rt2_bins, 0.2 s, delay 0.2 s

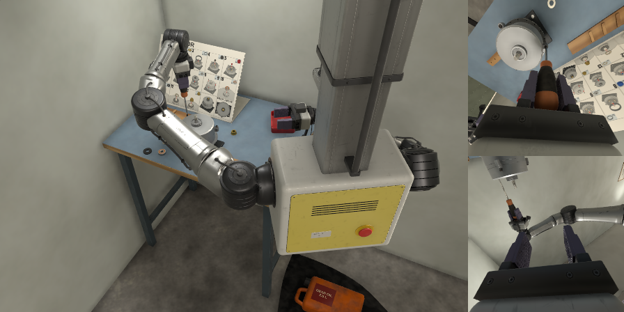R 452 60 1008, -2 100 0, -100 -2 0, 56. L 636 396 1072, 0 0 -100, 98 20 0, 29. Base. Camera -666 279 1922, 72 -3 -69, -9 -100 -4

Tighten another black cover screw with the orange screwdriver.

0 128 128 128 128 128 128 104 128 129 128 128 129 219 189 128 128 128
